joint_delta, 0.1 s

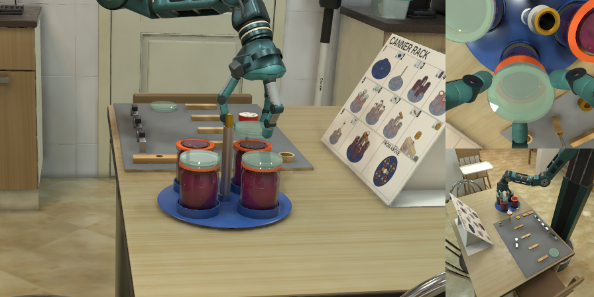R joints 46 21 77 -23 -66 -144, 384 -374 137, 0 0 -100, -18 98 0, 65, tips 0 -40 152, 37 21 152, -35 20 152. Torso joints 783. Base. Camera -175 -1592 509, 36 88 -30, 93 -36 5

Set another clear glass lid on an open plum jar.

R497501468488528516485t500515496i480487494m518489495 B500500500
